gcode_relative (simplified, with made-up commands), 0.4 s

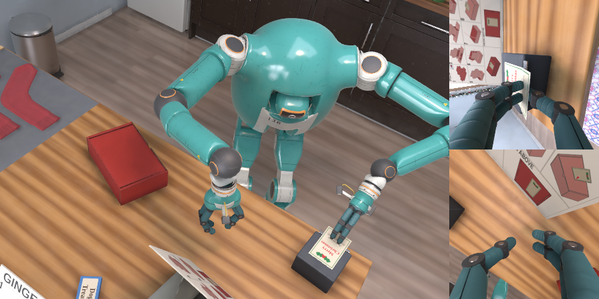R 630 -235 159, 5 6 -100, 16 -99 -5, 26, tips 0 -22 145, 12 21 147, -12 21 147. L 588 113 83, 64 -51 -57, -46 34 -82, 0, tips 0 7 144, 12 -8 146, -12 -8 147. Base. Camera 1273 -334 1128, -68 8 -72, -1 99 12

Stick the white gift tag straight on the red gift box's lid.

T1 G91 G1 X0.0 Y0.0 Z0.0 A0.0 B0.0 C0.0 S26.2
T2 G91 G1 X-17.8 Y14.1 Z34.0
T2 M100 (index) 0.0 1.2 -0.1
T2 M100 (middle) 0.0 1.3 -0.4
